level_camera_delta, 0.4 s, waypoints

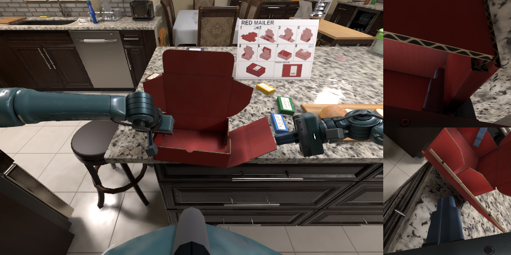R 236 366 331, -88 45 15, -32 -79 53, 0. L -104 401 403, 6 86 50, -99 -1 13, 9. Base. Head 0 43. Camera 1348, 0 68 73, 100 0 0

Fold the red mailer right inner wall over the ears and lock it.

R448476507522487490500 L500500500500500500491 B500500500
